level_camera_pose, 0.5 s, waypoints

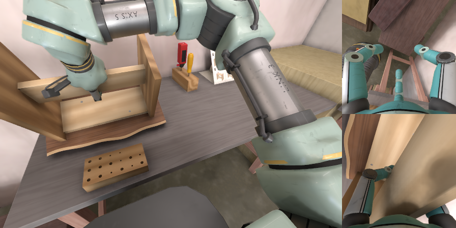R -233 228 389, -24 78 58, -30 -63 72, 2, tips 0 -15 146, 5 -4 144, -4 -5 145. L -817 330 -52, -1 100 -3, -97 0 24, 75, tips 0 45 146, 39 -23 146, -39 -23 146. Base. Head -22 41. Camera 1291, 0 65 76, 100 -1 0
R442557347476578558470437572002t500500500i500500500m500500500 L296582237499600497403500524075t500500500i500500500m500500500 B500500500 E500500

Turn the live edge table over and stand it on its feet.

R445557340472570566473428564050t500536474i463486460m540484456 L296582237499600498403500524074
